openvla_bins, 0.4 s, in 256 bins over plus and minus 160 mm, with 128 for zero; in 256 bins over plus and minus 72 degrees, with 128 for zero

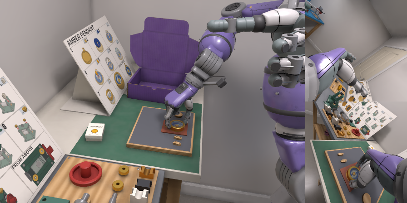R 80 72 926, -4 87 48, -91 17 -39, 31, tips 15 15 124, 16 76 125, 6 45 63, -10 43 56. L 103 -72 313, -94 14 -32, -35 -44 83, 96, tips 15 12 123, 21 -106 124, 4 -106 125, -13 -107 122. Base. Camera 540, 5 -88 -48

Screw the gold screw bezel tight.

127 127 128 123 201 169 42 128 128 128 128 128 128 128 128 128 128 128 128 128 128 128 128 128 128 255 128 128 128 128 128 128 128 128 128 128 128 128 128 128 128
